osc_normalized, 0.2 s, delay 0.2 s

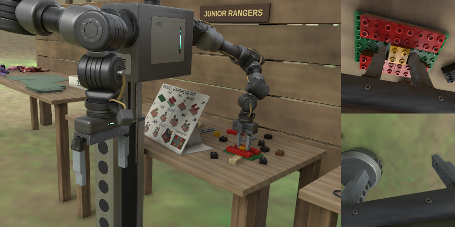R 396 -594 253, 0 0 -100, 0 -100 0, 110. L 318 366 37, 0 0 -100, 98 -21 0, 39. Base. Camera 896 -1068 541, -56 80 -23, 82 58 3

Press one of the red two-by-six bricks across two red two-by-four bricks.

[0.000, 0.000, 0.000, 0.000, 0.000, 0.000, -1.00, -0.075, 0.132, 0.103, 0.000, 0.000, -0.186, 0.05, 0.000, 0.000, 0.000]
